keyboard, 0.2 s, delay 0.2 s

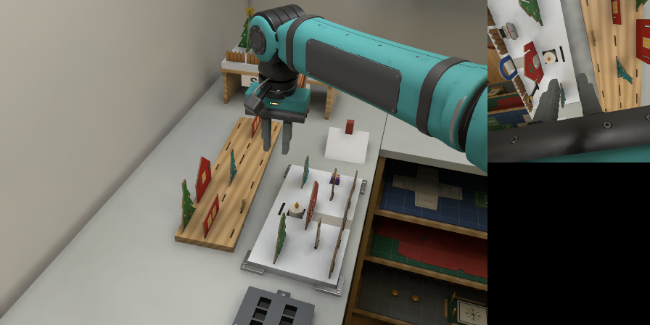R 56 497 716, 1 100 0, -95 0 32, 26. Camera 1497, -1 60 80, 100 1 0

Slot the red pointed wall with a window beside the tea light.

> a43 w16 q1
